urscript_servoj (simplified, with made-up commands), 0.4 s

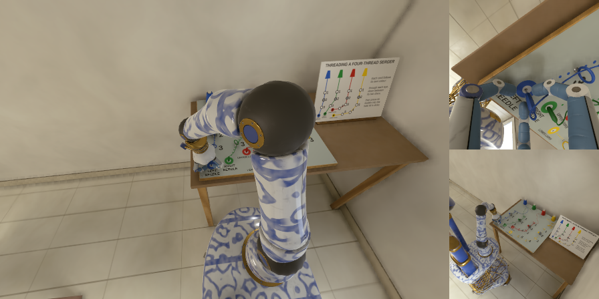R joints -24 16 9 120 -19 47 107, 407 161 791, 10 -17 -98, 48 -85 20, 28, tips 0 -22 132, 19 11 132, -19 11 132. Torso joints 367. Base. Head -6 51. Camera 15 143 1385, 62 -7 -78, -11 -99 0
servoj([-0.4258, 0.2768, 0.1588, 2.0884, -0.3398, 0.8153, 1.8715])
rq_move(205)
set_thumb([0.000, -0.022, 0.132])
set_index([0.019, 0.011, 0.132])
set_middle([-0.019, 0.011, 0.132])
set_torso([0.367])
set_base([0.000, 0.000, 0.0000])
set_head([-0.1133, 0.8974])

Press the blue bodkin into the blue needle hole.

servoj([-0.2963, 0.2529, 0.1899, 2.0728, -0.1495, 0.8150, 1.6390])
set_base([0.000, 0.000, 0.0001])
set_head([-0.1115, 0.8973])
